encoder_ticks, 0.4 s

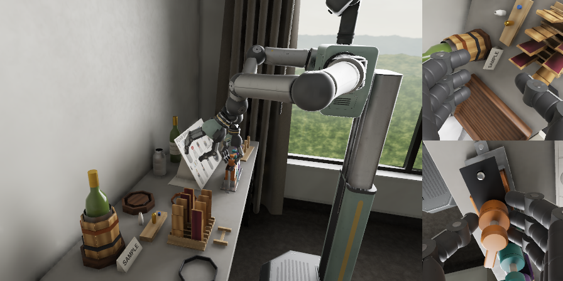R joints 97 -2 -138 90 -41 6 -164, 484 -15 937, 1 0 -100, 97 -25 1, 30, tips 0 -23 144, 23 22 146, 0 24 147, -23 22 146. L joints 85 72 -92 121 -66 -39 153, 565 382 1132, 59 18 -79, -73 -30 -61, 48, tips 0 34 145, 23 -32 147, 0 -32 147, -23 -32 147. Torso joints 917. Base. Camera 299 1258 1533, 21 -91 -36, -97 -24 3
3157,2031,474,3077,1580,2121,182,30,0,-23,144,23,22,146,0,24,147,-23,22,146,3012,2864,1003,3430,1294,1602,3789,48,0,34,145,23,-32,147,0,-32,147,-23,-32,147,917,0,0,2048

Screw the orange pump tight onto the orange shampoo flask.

3106,2081,561,3062,1489,2078,487,13,0,-7,139,23,13,144,0,9,143,-23,12,144,3015,2862,1005,3431,1288,1604,3793,48,0,34,145,23,-32,147,0,-32,147,-23,-32,147,915,0,0,2048
